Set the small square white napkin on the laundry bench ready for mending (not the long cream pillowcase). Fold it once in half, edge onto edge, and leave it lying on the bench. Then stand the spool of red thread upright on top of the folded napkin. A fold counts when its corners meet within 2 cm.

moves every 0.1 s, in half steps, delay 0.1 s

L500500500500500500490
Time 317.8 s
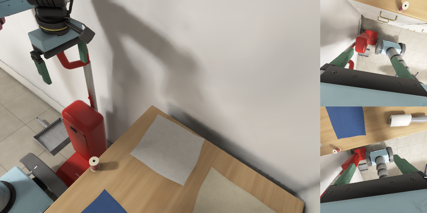C550 R433594263500600500443500418110e373551220 L451603360500600499444500417110e431577426

L515504490499500498500
L541508474498498494476
L565510458495496491500
L581514448494496489481
L589516443494496489500
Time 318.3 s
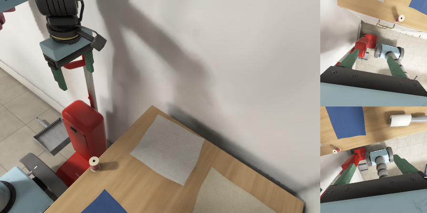C550 R433594263500600500443500418110e373551220 L461605353505600497445500416077e431566424

L593518441494496489481e532430439
L592518439491498488500
L592520439491498488482
L593520441493496488500
L592520439493496488491
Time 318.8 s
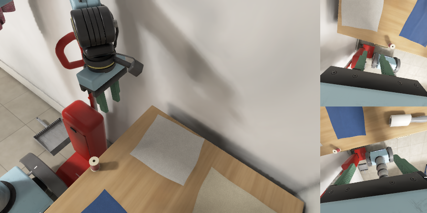C550 R433594263500600500443500418110e373551220 L486610336514599492448500415035e440547407

L591522440493496488500
L591524442493496488500
L591528442491496488500
L589534443491496488500
L574538453494498489500
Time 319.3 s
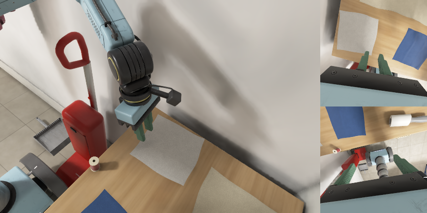C550 R433594263500600500443500418110e373551220 L511617320524596487451500413028e450546385

L555540464494498489500
L533530479
L512514493
L502502499499500498500
hold
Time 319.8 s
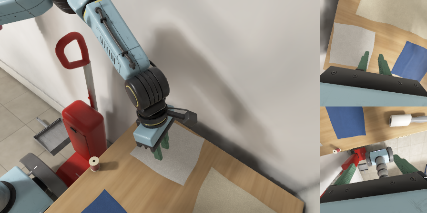C550 R433594263500600500443500418110e373551220 L521625313530594484452500412028e455552374

hold
R500506500e500506500 L501506502e499508503
R500518500e500518500 L500518500e501520502
R500532500e500532500 L500534500e501532502
R500546500e501542497 L500546500e502540499
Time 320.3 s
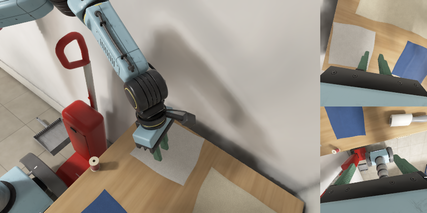C550 R433597263500600500443500418110e373553220 L521628313530594484452500412028e455554374

R500546500e499542498 L500546500e500542500
R500544500e500542500 L500544500e500542500
R500540500e500540500 L500540500e500540500
R500538500e500538500 L500538500e500538500
R502536499e500538500 L500536500e500536500
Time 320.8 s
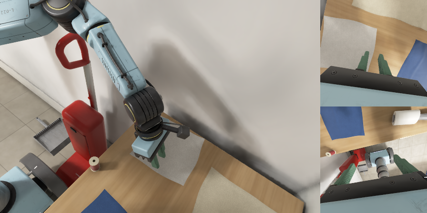C550 R433609263500600500444500417110e374564219 L521640313530594484452500412028e455565374

R500528500e499534503 L500528500e498534501
R500514500e499520503 L500512500e496522501
hold
hold
hold
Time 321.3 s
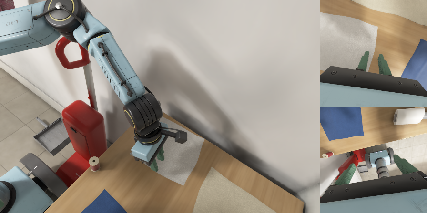C550 R433614263500600500443500418110e373571220 L521644313530594484452500412028e455572374

R500502500
L500504500
L500520500
L500536500
L500542500
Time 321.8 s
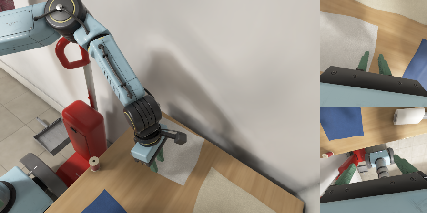C550 R433614263500600500443500418110e373571220 L521647313530594484452500412028e455573374

R500500500 L500538500
L500528500
L500520500
L500514500
L500510500
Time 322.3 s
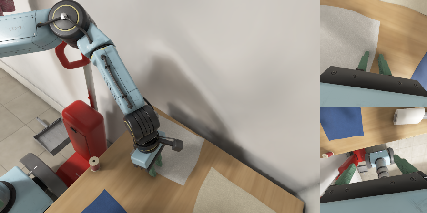C550 R433614263500600500443500418110e373571220 L521656313530594484452500412028e457576373

L500508500
hold
hold
L501506502500500500492
L501506504500500500485
L501506504
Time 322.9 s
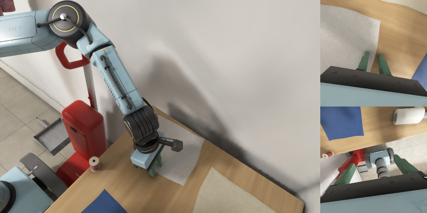C550 R433614263500600500443500418110e373571220 L521656313531594484452501412020e457576373

L501506504499500503494
L502506506
L502506506500500500504
hold
hold
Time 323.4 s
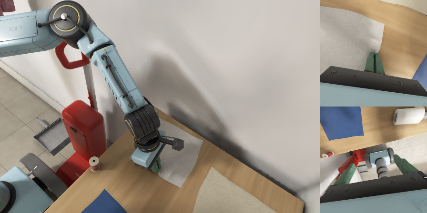C550 R433614263500600500443500418110e373571220 L522656314531594483452500412006e457577373

L501506502501500502495
hold
hold
hold
L499504503
L501496504
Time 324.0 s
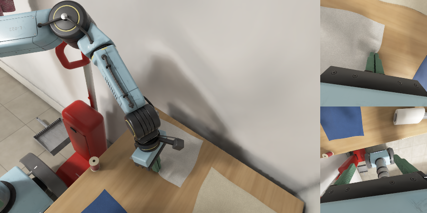C550 R433614263500600500443500418110e373571220 L522656314530594484452500412002e457577373

L503484507
L508478514
L510480520
L513484523
L515486529
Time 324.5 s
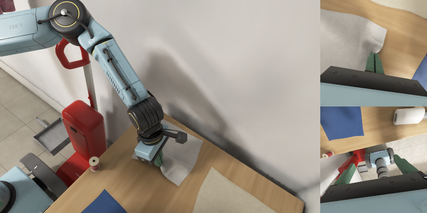C550 R433614263500600500443500418110e373571220 L524651318530594484452500412002e456576376

L518488532
L520490535
L522494541
L523496543
L523498545
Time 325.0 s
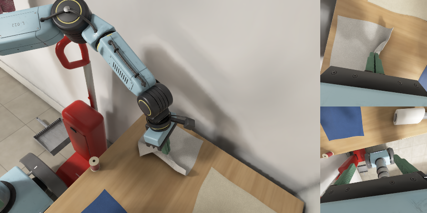C550 R433614263500600500443500418110e373571220 L529649328530594484452500412002e456577380

L524498546
L525500548e500502506
L525502548
L525502544
L523508543
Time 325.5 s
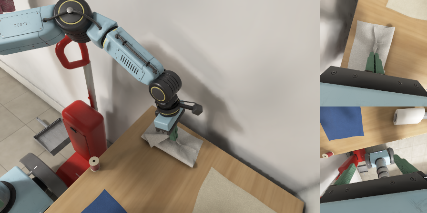C550 R433614263500600500443500418110e373571220 L536649341530594484452500412002e455579384

L522512541
L520514537e504508494
L516518530
L513516523
L508512514
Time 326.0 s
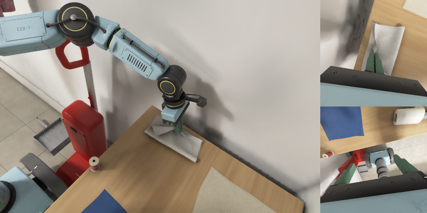C550 R433614263500600500443500418110e373571220 L541652350530594484452500412002e456583384

hold
hold
L499498498
hold
hold
L500500500500500500518
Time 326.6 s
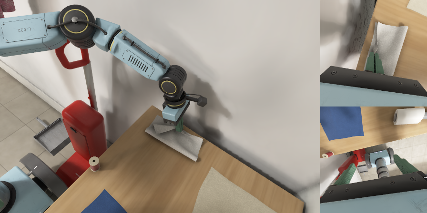C550 R433614263500600500443500418110e373571220 L542653352530594484452500412002e457584384

hold
hold
hold
L500492500500500500506
L500474500
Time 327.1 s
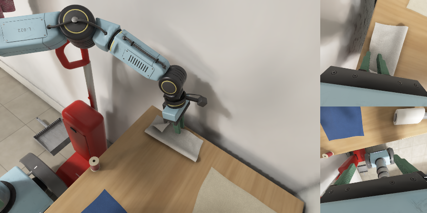C550 R433614263500600500443500418110e373571220 L542653352530594484452500412025e457584384

L497454499500500500506
L492440495
L486438490500500500504e487458505
L477448485e486458508
L479466484e488472509
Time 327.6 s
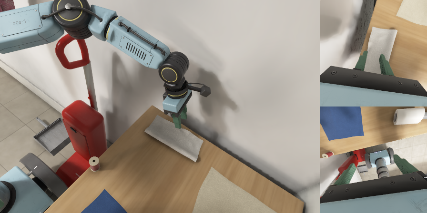C550 R433614263500600500443500418110e373571220 L540639350530594484452500412036e454577385

L489488493e496492506
hold
hold
hold
L475494484500500500503
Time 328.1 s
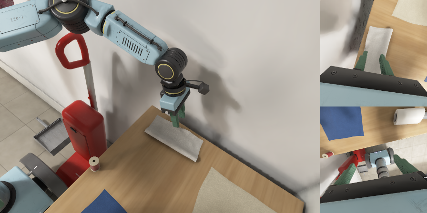C550 R433614263500600500443500418110e373571220 L538637349530594484452500412036e453574387

L449490468500500500507
L430488456
L417488450500500500505
L411492446
L410494444499500503504
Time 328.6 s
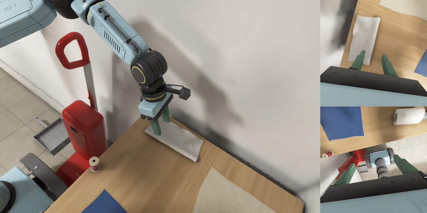C550 R433614263500600500443500418110e373571220 L520634338531594484452501412048e448566392

L412498443
L410502444500500500503
L411506446
L411508446
L413512445e498480477
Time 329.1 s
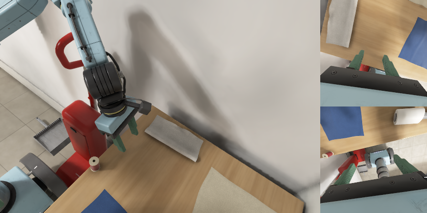C550 R433614263500600500443500418110e373571220 L496634323531594484452501412055e442557392

L416514446e507496480
L427516455e511506483
L444514466e511508485
L470508482e508508493
hold
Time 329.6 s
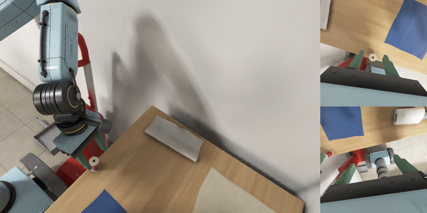C550 R433614263500600500443500418110e373571220 L476638311531594484452501412055e443555386

L500500500
hold
hold
hold
L501524502500500500496
L501548502
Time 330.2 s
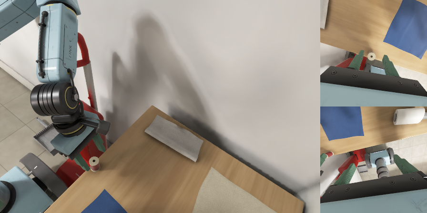C550 R433614263500600500443500418110e373571220 L476638311530594484452500412055e444555386

L501558502500500500495
L501554502
L499542503
L498526501
L500512500
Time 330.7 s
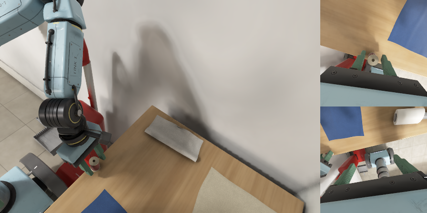C550 R433614263500600500443500418110e373571220 L476651312530594484452500412046e447559383

L500504500
hold
L500500500500500500495
hold
L500500500500500500495
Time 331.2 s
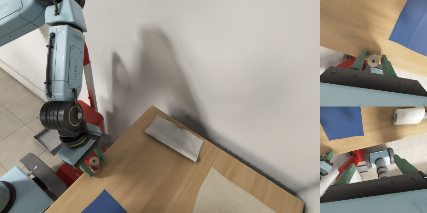C550 R433614263500600500443500418110e373571220 L476653312530594484452500412041e448560382

L500500500500500500495
hold
L500500500500500500495
hold
L500500500500500500495
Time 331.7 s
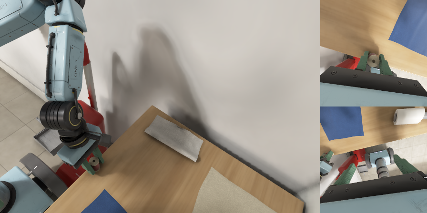C550 R433614263500600500443500418110e373571220 L476653312530594484452500412031e448560382

hold
L500500500500500500495
hold
L500500500500500500495
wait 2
L508478503
L521458509
L545450523
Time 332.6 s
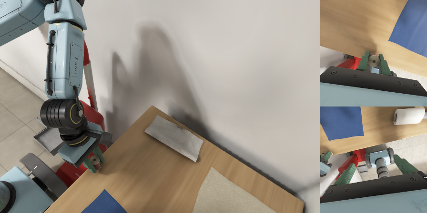C550 R433614263500600500443500418110e373571220 L477650312530594484452500412027e447560383

L570452538
L585462545
L591474547
L593484548
L595492547
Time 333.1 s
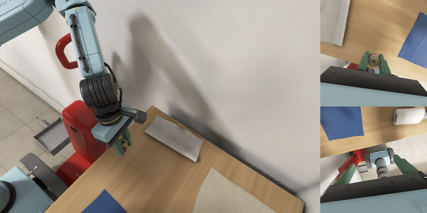C550 R433614263500600500443500418110e373571220 L498639323530594483452500412027e445562392

L595500547
L593504548
L593510548
L593518548500500500500
L591532547
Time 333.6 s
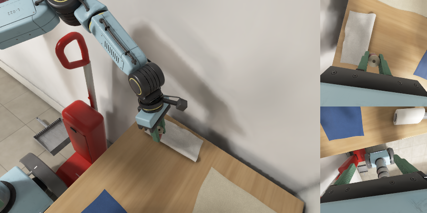C550 R433614263500600500443500418110e373571220 L524640336530594483452500412027e450570391

L580542542
L553546527
L528542513
L510528503e507510485
L502514499e503498490
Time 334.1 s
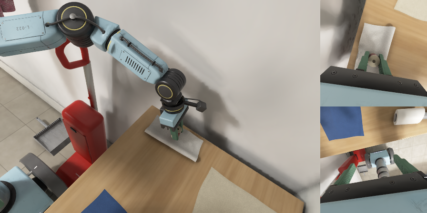C550 R433614263500600500443500418110e373571220 L540651344530594483452499412027e456582383

L500506500
hold
hold
hold
L500500500500500500523
hold
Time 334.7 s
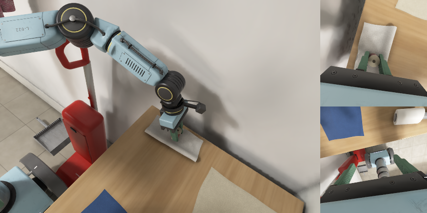C550 R433614263500600500443500418110e373571220 L540653344530594483452500412027e457582382

hold
hold
hold
hold
L500488500500500500508
L500464500
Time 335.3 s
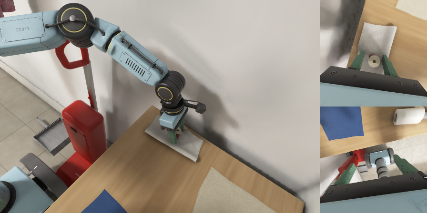C550 R433614263500600500443500418110e373571220 L540653344530594483452500412050e457582382

L500436500500500500525
L500414500
L499404498502500499518
L499406498
L500420500
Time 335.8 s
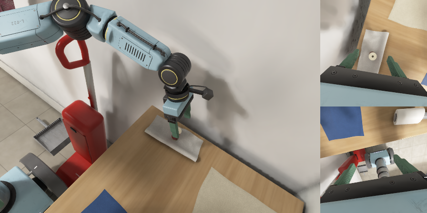C550 R433614263500600500443500418110e373571220 L540634344530594484452500412089e455575382

L500440500
L502462499
L502484499
hold
hold
